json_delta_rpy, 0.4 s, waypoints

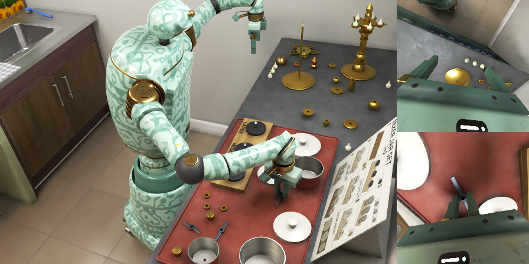R 574 -311 17, 0 0 -100, -92 39 0, 19. L 384 384 188, 0 0 -100, 0 100 0, 110. Base. Camera 628 -1250 1061, -25 73 -63, 96 25 -9

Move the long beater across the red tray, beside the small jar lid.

{"right": {"position": {"x": -0.5, "y": -0.4, "z": -2.5}, "grip": 0.27}, "left": {"position": {"x": 0.4, "y": -0.2, "z": 0.0}}, "base": {"forward": -0.1, "left": -0.1, "turn_left": 0.0}}
